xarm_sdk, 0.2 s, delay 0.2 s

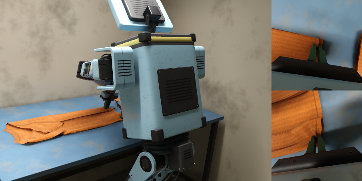R 336 -78 819, 26 2 -97, 0 -100 -2, 8. L 532 -85 819, 27 0 -96, -2 -100 0, 7. Base. Camera -902 925 1437, 72 -64 -27, -64 -76 8
right.set_servo_cartesian([336.2, -78.1, 819.2, -179.0, -14.8, -0.3])
right.set_gripper_position(61)
left.set_servo_cartesian([532.0, -85.2, 818.5, -179.8, -15.8, -0.9])
left.set_gripper_position(57)
base.move(0.0, 0.0, 0.0)

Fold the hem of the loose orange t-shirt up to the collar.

right.set_servo_cartesian([336.5, -75.9, 822.2, -179.0, -14.6, -0.3])
right.set_gripper_position(62)
left.set_servo_cartesian([532.0, -82.0, 821.5, -179.7, -15.6, -0.9])
left.set_gripper_position(59)
base.move(0.0, 0.1, 0.0)
